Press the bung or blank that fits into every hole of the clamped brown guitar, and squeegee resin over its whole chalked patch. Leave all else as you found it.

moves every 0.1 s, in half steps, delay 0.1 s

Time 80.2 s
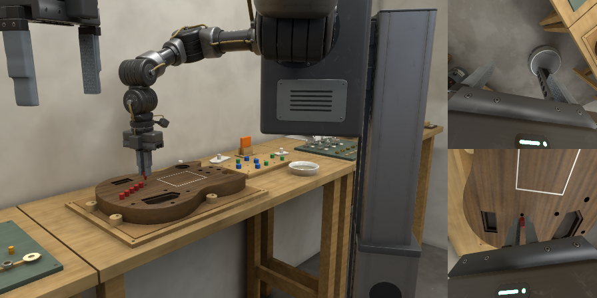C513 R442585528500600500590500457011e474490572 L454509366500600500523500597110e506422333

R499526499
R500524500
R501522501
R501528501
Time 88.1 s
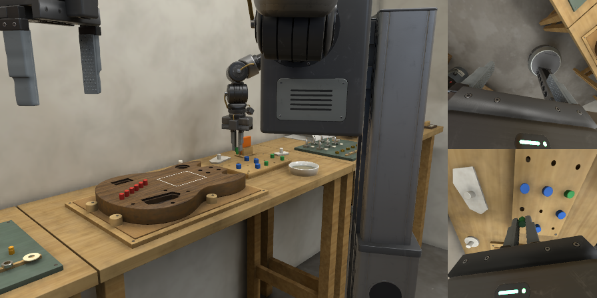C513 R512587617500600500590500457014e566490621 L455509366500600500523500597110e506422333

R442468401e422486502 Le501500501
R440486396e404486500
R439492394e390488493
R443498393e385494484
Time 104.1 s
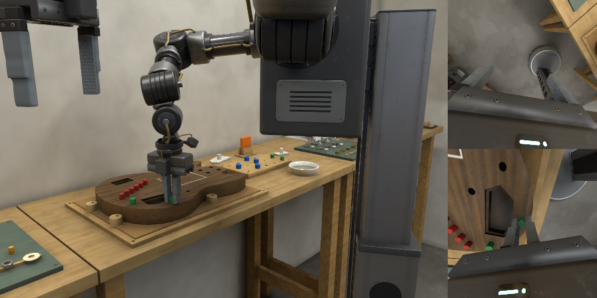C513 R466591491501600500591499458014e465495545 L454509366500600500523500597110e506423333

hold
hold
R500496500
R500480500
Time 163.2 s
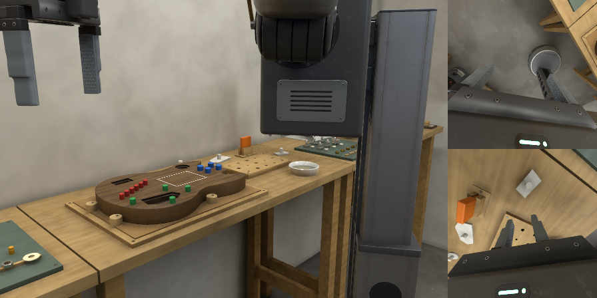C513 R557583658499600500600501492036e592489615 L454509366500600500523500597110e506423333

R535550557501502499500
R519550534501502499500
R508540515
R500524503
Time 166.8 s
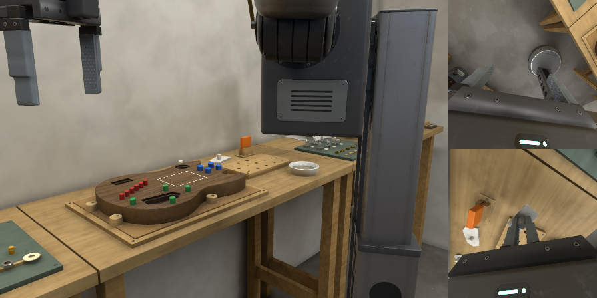C513 R553579659500600500600500491014e589488616 L455509366500600500523500597110e506422333

R409496415
R409500415499496501500
R410502414497496500500
R410500414497494500500
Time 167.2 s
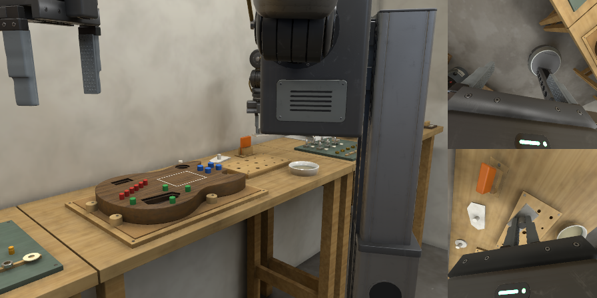C513 R535577643500600501600500494014e586488617 L454509366500600500523500597110e506422333

R412500415500494500500
R410500414500494500500
R412500415
R412500415499496501500
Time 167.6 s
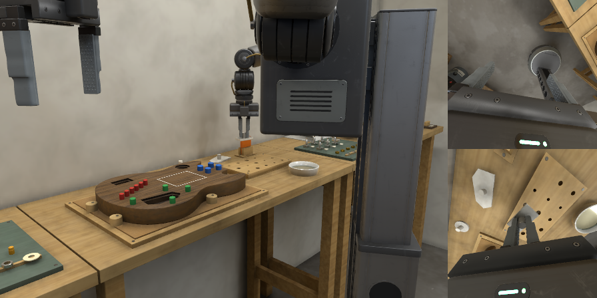C513 R518577626500600501600500497014e574488620 L454509366500600500523500597110e506422333

R412500415499494501500e406502508
R410500417e399498504
R409498415500494500500
R412500415500494500500
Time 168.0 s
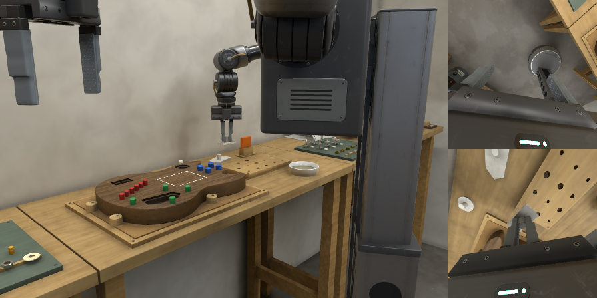C513 R500577609500600500600500501014e556489621 L454509366500600500523500597110e506422333

R412500412e382486484
R412500415499496501500e381480477
R410498417500494500500e377472467
R412500415499494499500e381482459
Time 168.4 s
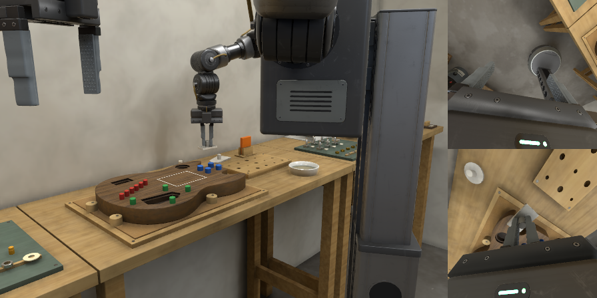C513 R483577593500600500600500504014e533487618 L454509366500600500523500597110e506422333

R410498417500494500500
R412498418
R412498415499496501500
R412500415499496501500
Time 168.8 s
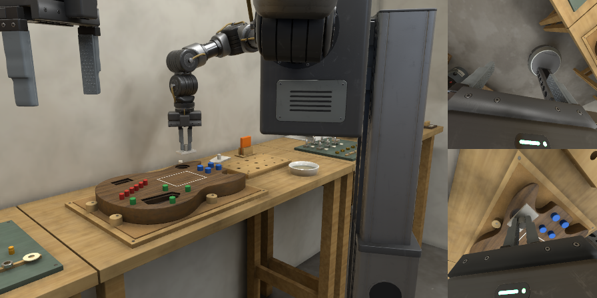C513 R465577576500600500600500508014e510485609 L454509366500600500523500597110e506422333

R412500415500494500500e404498427
R412500415500494500500e406480418
R412500415501494501500e412480412
R412498415e421492410
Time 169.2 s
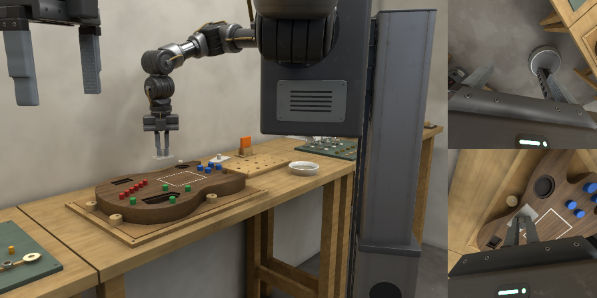C513 R448578560501600500599499511014e491485595 L454509366500600500523500597110e507423333

R413502417500496500500e426506408
R417506421499494501500e436510407
R428510433499494501500e447510416
R445516447501494501500
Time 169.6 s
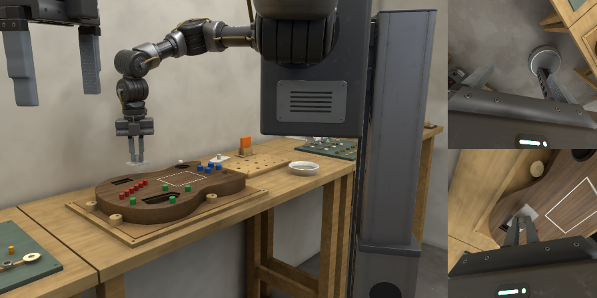C513 R431578543500600500599500514014e476484576 L454509366500600500523500597110e507423333

R465518467
R481520482
R493516495499498501500
hold
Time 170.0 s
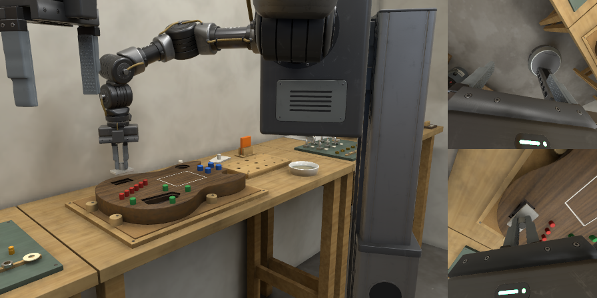C513 R423581535500600500599500517014e470487564 L454509366500600500523500597110e506422333

hold
hold
hold
R500510503501500499500
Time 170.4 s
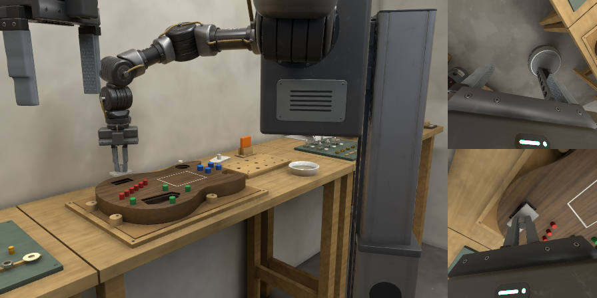C513 R422582535500600499598501518014e470488564 L454509366500600500523500597110e506422333

R500520503
R500528503
R500526503
R501522501
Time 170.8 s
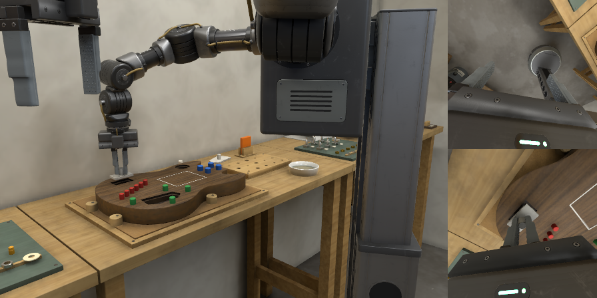C513 R422586536500600500598500518014e470490563 L454509366500600500523500597110e506422333

R500516500
R500514500
R500514500
R500514500
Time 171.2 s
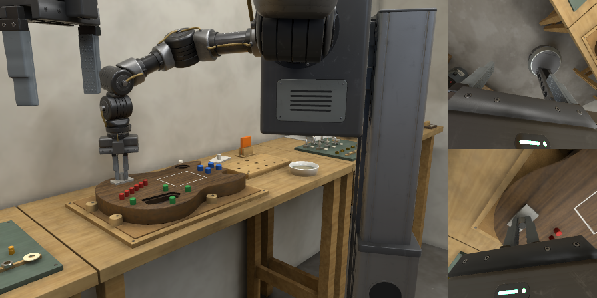C513 R422589536500600500598500518014e470493563 L454509366500600500523500597110e506422333

R500512500
hold
hold
hold
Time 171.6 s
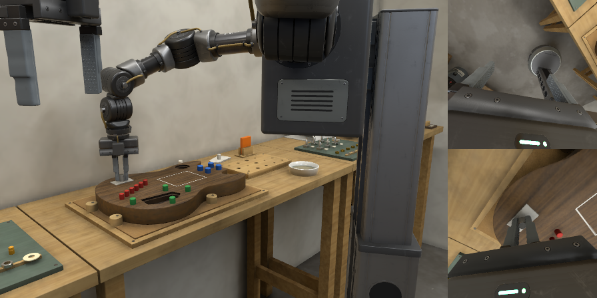C513 R422590536500600500598500518014e470493562 L455509366500600500523500597110e506422333

R500506500
R500502500500500500516
R500500500
hold
hold
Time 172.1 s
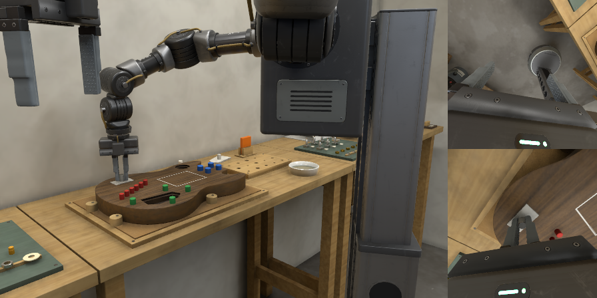C513 R422590536500600500598500518014e470493562 L454509366500600500523500597110e506423333

R501496499
R501478499
R502462506
R512458529
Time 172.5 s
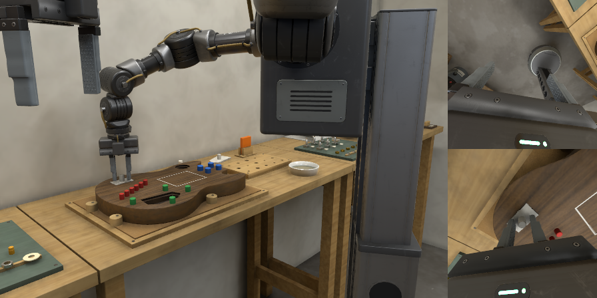C513 R422589536500600500598500518030e470493563 L454509366500600500523500597110e506422333

R523466557501500499506
R534478584504502499500
R541488600507502502500e539478572 Le501500499
R544496608510502502500e545482572
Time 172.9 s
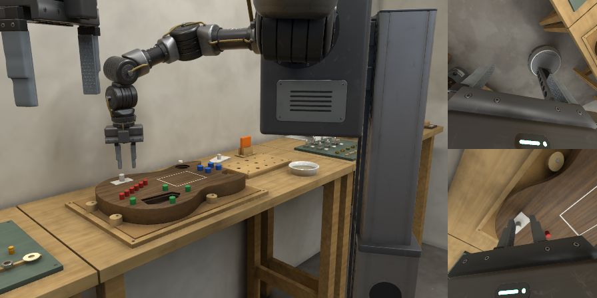C513 R426582545500600501598500517036e474487572 L454509366500600500523500597110e506422333

R544498608513502502500e544482565
R544500608515504502500
R543498606515504502500
R546502609517504501500
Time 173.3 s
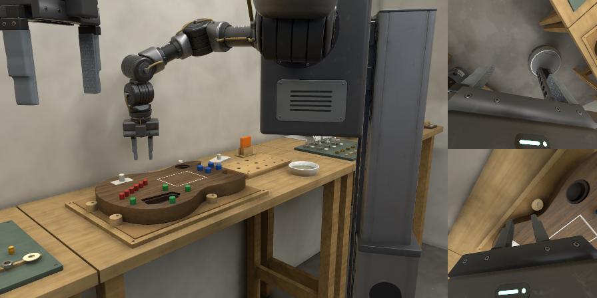C513 R435581566498600509599500516036e483484585 L454509366500600500523500597110e506422333

R543498609517504501500
R544500608515504502500
R544498610515504502500
R546502609515504502500e546494540
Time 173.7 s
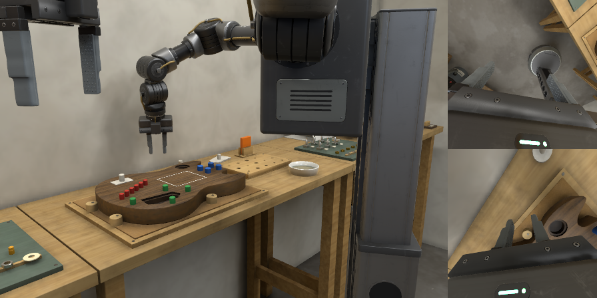C513 R443581587498598520599500513036e492483596 L454509366500600500523500597110e506422333

R544504608517504501500
R543512606517504501500
R542522602517502501500e547528536
R534536584515502502500
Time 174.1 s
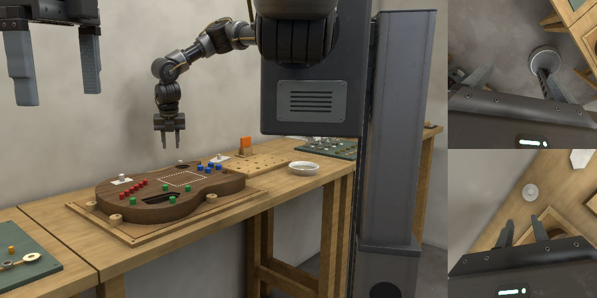C513 R452582609497595531599500510036e502483603 L454509366500600500523500597110e507423333

R524544564515504502500
R513544536513504502500
R506538516511502501500
R500522503
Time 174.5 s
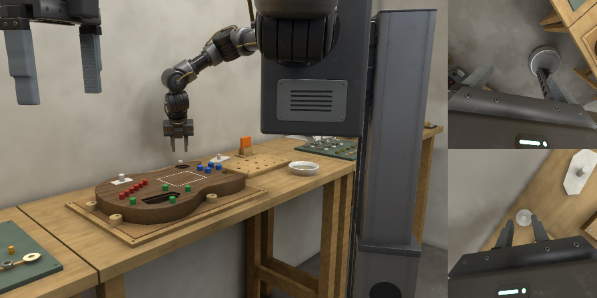C513 R457590622497592540600500508036e506489606 L455509366500600500523500597110e507423333

hold
hold
R501500499
hold
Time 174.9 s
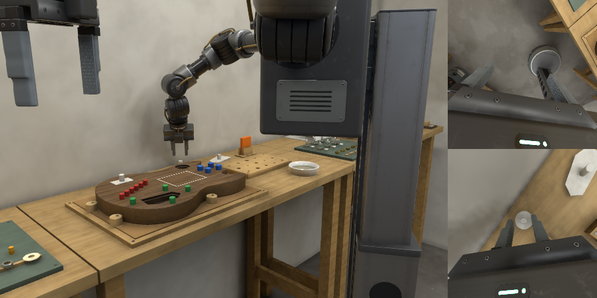C513 R457593623497591542600500508036e505491606 L454509366500600500523500597110e506423333

R500508500
R500520500e503522500
R500534500e500536497
R500542500
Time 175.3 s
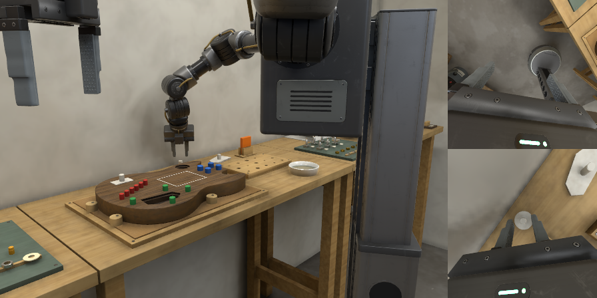C513 R457595623497591542600500508036e505493606 L454509366500600500523500597110e506423333

R500538500
R500528500
R500516500
hold
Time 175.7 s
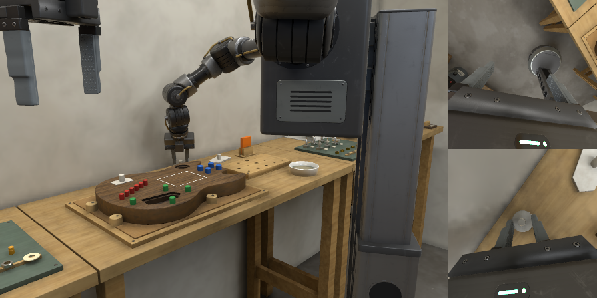C513 R457602623497591542600500508036e504499604 L454509366500600500523500597110e507423333

hold
hold
R501500501500500500471
hold
R500500500
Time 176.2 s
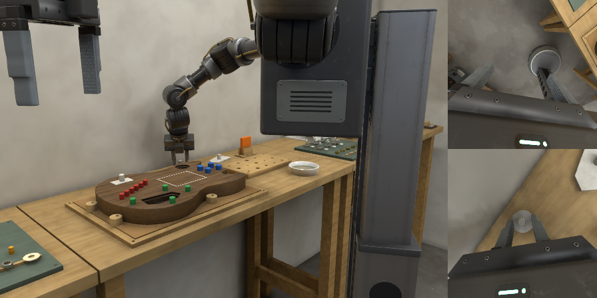C513 R457603623497591542600500508036e504499604 L454509366500600500523500597110e507423333

hold
hold
hold
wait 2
R500484500
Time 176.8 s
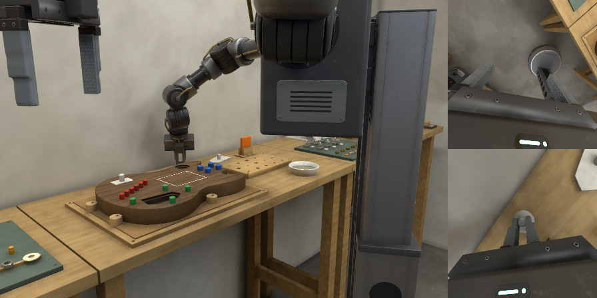C513 R457603623497591542600500508014e504499604 L454509366500600500523500597110e507423333

R500466500
R500440500
R500426494
R503416476
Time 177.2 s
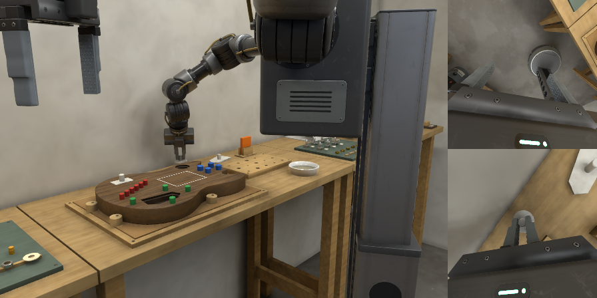C513 R457595623497591542600500508014e506496606 L454509366500600500523500597110e507423333

R507416451500502500500
R509432420500510500500e477450486 Le500498500
R512456399500522500500e444446461
R514480389501534499500e419450438
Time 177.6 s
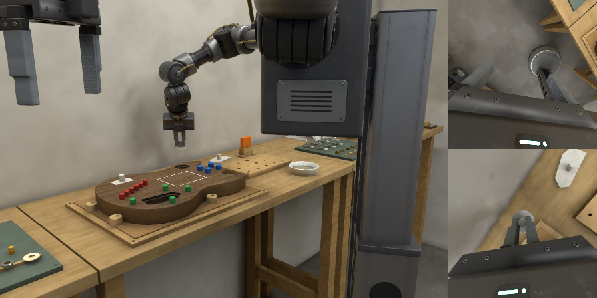C513 R459580612497591542600501504014e507486607 L455509366500600500523500597110e507423333

R517492383500544497500e415460428
R517498383499550499500e416468420
R518502388499552499500e422476417
R517504402499552499500e436486428
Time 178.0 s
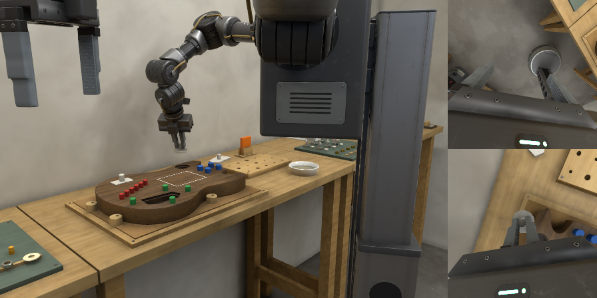C513 R462578590510591541597501475014e491478594 L454509366500600500523500597110e507423334

R516508419499550499500e450492437
R512514444500544500500e466498455
R508516469500532500500e478504469
R504512489499518499500e492510491
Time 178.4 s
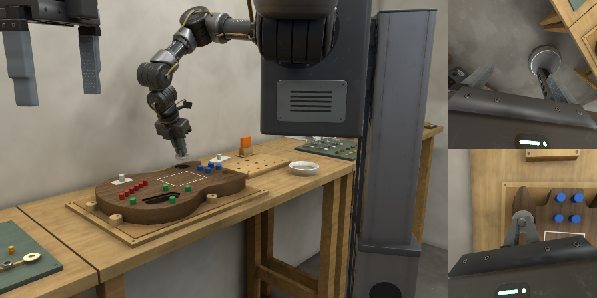C513 R465580575522590537585501447014e481476582 L454509366500600500523500597110e507422333

R502506496e497506497
R500500500
hold
hold
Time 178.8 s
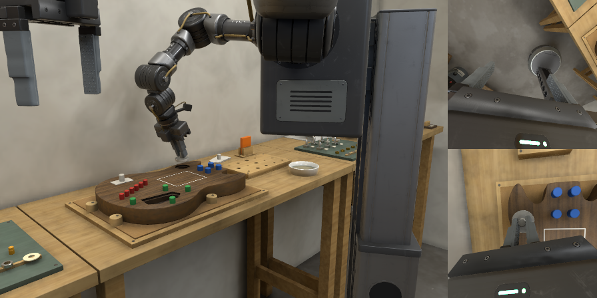C513 R465581575525591535582500442014e480477580 L454509366500600500523500597110e507422333

R499510501
R499520501
R500528503500500503500
R501526501
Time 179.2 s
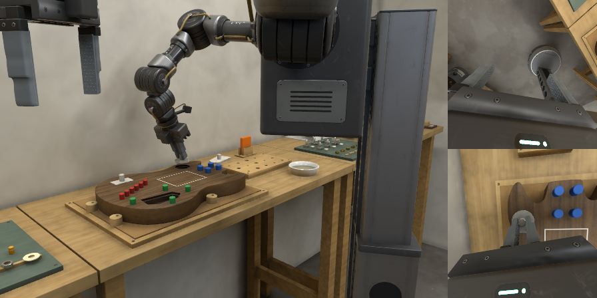C513 R464584575525590535582500442014e479478580 L454509366500600500523500597110e507422333

R501520501
R500516500
R499514499
R499514499
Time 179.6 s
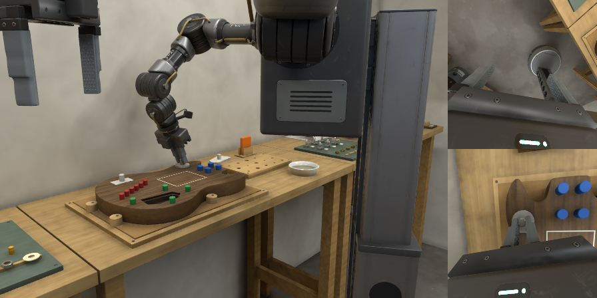C513 R465588575524591535582501442014e479482580 L454509366500600500523500597110e507422333

R500514500
R500512500
R500512500500500500500
hold
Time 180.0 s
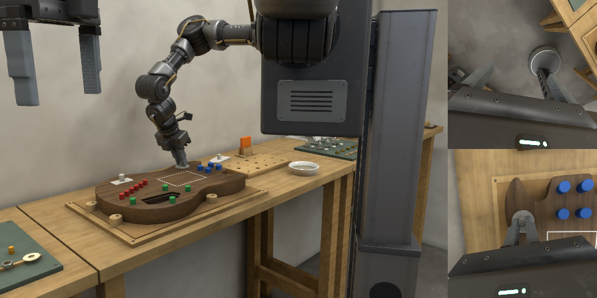C513 R465589575524591535582501442014e479483580 L455509366500600500523500597110e507422333

hold
hold
R500506500
R500500500500500500516
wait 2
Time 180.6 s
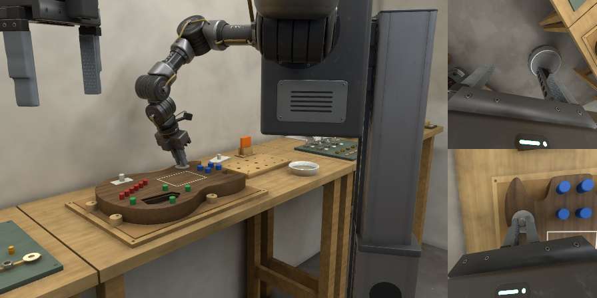C513 R465589575524591535582501442014e479483579 L454509366500600500523500597110e507423333

hold
R501494499
R500478500
R502462506
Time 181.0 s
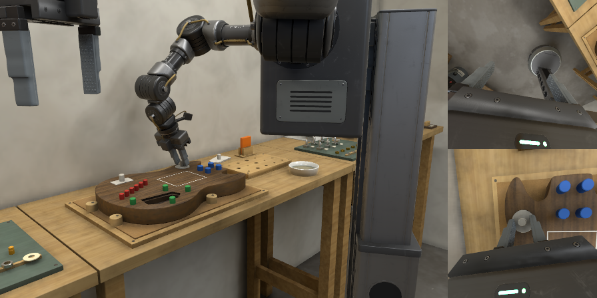C513 R465589575524591535582501442030e479483579 L454509366500600500523500597110e507422333

R512460529
R526470557499502501506e538468546
R537482582496504501500
R542492596493504504500
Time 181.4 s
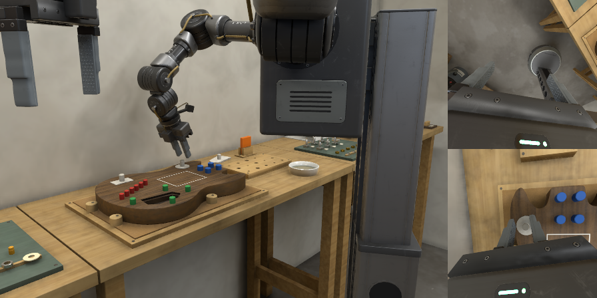C513 R467582580524591535582501442030e483477585 L454509366500600500523500597110e507422333

R545498602490504506500
R545500602488506511500e605508592
R543500600487506512500e614514586
R545502599487508512500e620522578
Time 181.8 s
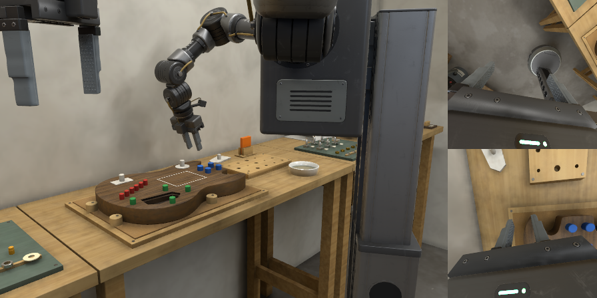C513 R475581599521594528580500439036e500476601 L454509366500600500523500597110e506422333

R545502599487508512500e615520564
R545502599487508512500e610524552
R543504600487506512500e604524542
R543508600487506512500e592526531
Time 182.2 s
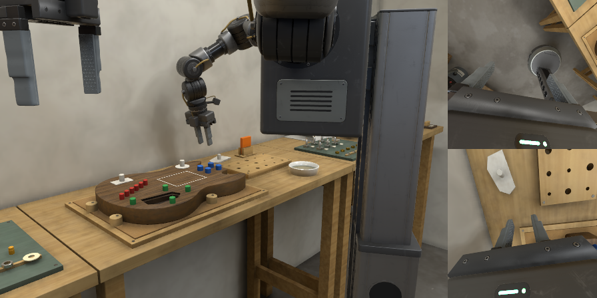C513 R484581618515597518576500435036e522480614 L454509366500600500523500597110e507422333

R542514599487506512500e576528523
R540526593489508512500e559530515
R532538576489508512500e538532509
R522548552489506512500e524538506
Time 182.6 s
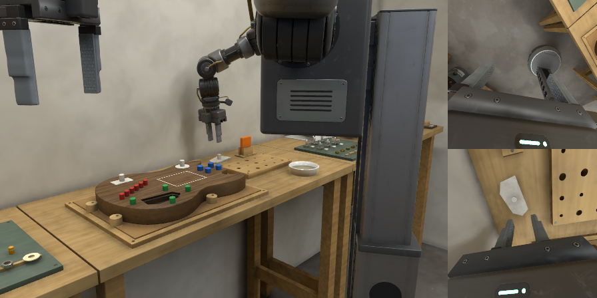C513 R492584638507599508573500432036e538485619 L454509366500600500523500597110e507422333

R511546528491506511500
R504538510492504509500
R499522501
hold
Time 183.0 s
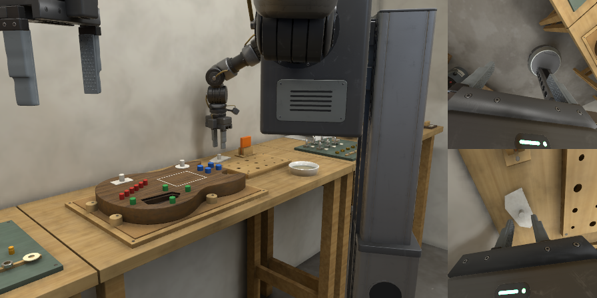C513 R495593645501600501570500429036e541491620 L454509366500600500523500597110e507422333

hold
hold
hold
R500514500
R500530500499500499500
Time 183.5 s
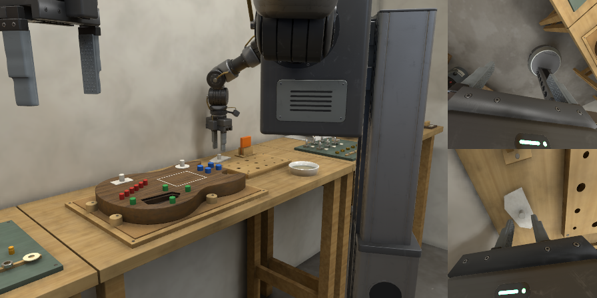C513 R495594645499600500570501429036e541492620 L454509366500600500523500597110e507422333

R500542500
R499540501
R499532501
R500522500
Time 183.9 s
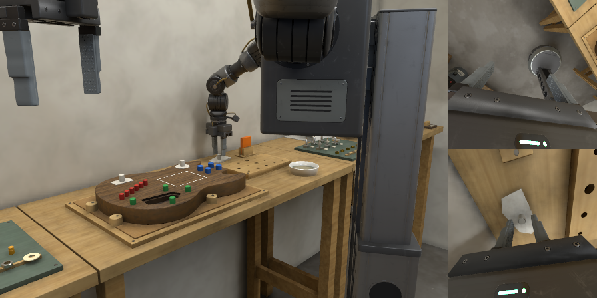C513 R495601645500600500570499429036e538495619 L454509366500600500523500597110e507422333

hold
hold
R500500500
R500500500500500500471
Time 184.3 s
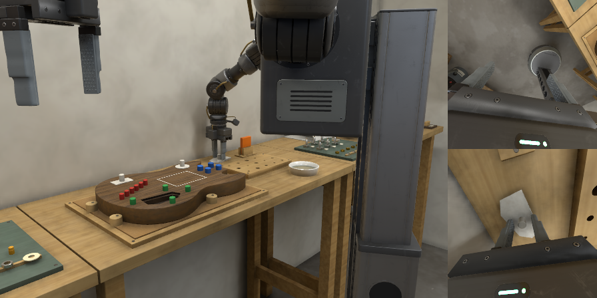C513 R495604645500600500570500429036e537497619 L454509366500600500523500597110e507422333

hold
hold
hold
hold
